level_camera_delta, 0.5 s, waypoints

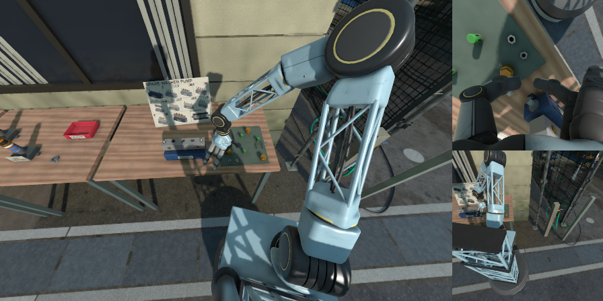R -12 724 495, 1 100 -1, -64 0 -77, 21, tips 0 -24 158, 30 118 163, 0 21 160, -30 124 157. Base. Camera 1626, 0 82 57, 100 0 0

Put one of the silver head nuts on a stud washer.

R532544486500523500500t500499500i500503497m500500500r500501499 B500500500
